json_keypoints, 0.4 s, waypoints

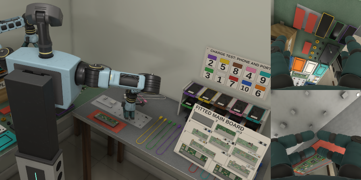R 349 -346 879, -4 9 -100, -91 -42 0, 3, tips 19 -10 109, 19 10 110, -19 10 109, -19 -10 109. L 418 319 1177, 0 0 -100, 0 -100 0, 112, tips 19 66 131, 19 -66 131, -19 -66 131, -19 66 131. Base. Camera -1015 -670 1982, 83 18 -53, 25 -96 7
{"right": {"points": [353.4, -355.8, 998.7, 359.2, -340.6, 879.2, 338.2, -350.4, 879.2], "thumb": [18.5, -9.8, 109.4], "index": [18.6, 9.5, 109.6], "middle": [-18.6, 9.6, 109.1], "ring": [-18.6, -9.5, 109.1]}, "left": {"points": [418.4, 319.4, 1297.2, 418.2, 253.4, 1177.3, 418.1, 385.1, 1177.1], "thumb": [18.6, 66.1, 131.0], "index": [18.6, -66.1, 131.0], "middle": [-18.6, -66.1, 131.0], "ring": [-18.6, 66.1, 131.0]}, "base": [0.0, 0.0, 0.000]}

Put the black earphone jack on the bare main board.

{"right": {"points": [405.2, -410.8, 993.6, 417.3, -400.9, 874.0, 394.2, -399.9, 874.0], "thumb": [18.5, -9.9, 109.4], "index": [18.6, 9.5, 109.4], "middle": [-18.6, 9.7, 109.1], "ring": [-18.6, -9.6, 109.0]}, "left": {"points": [418.6, 319.3, 1297.2, 418.2, 253.3, 1177.3, 418.2, 385.0, 1177.1]}, "base": [0.0, 0.1, 0.000]}
